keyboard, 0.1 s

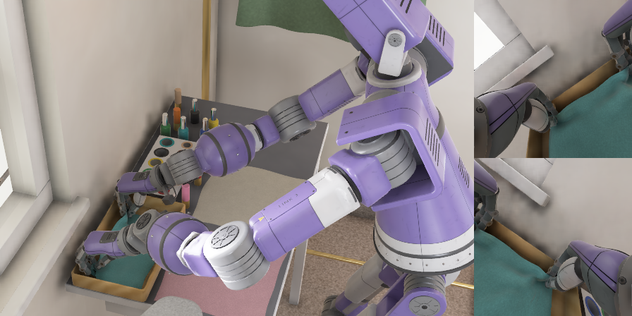R -219 1253 1320, -21 97 6, -94 -22 25, 0, tips 16 39 126, 23 51 126, 4 50 125, -13 47 122. L -260 1254 1141, -21 98 6, 94 22 -25, 0, tips 15 -49 122, 21 -62 125, 4 -65 124, -12 -61 122. Base. Camera 1281, 3 63 78, 100 -4 0

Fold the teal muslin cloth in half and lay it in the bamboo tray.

L> ring 0 2 0
